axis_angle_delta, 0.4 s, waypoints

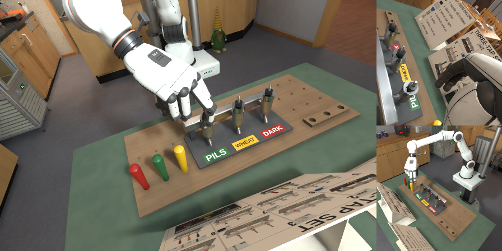R 665 -183 205, -1 1 -100, 74 67 0, 97, tips 22 6 177, 34 122 178, 9 127 178, -14 57 94, -30 55 84. Base. Camera 1019 -261 518, -69 16 -70, 36 92 -14

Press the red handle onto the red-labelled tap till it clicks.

position: 1.6 -8.4 -1.9; rotation: -0.06 -0.01 -1.00 10.4; gripper: 6.2; thumb: 0.0 1.8 0.0; index: 0.0 -2.0 0.0; middle: 0.0 -2.0 0.0; ring: 0.0 0.0 0.0; little: 0.0 0.0 0.0
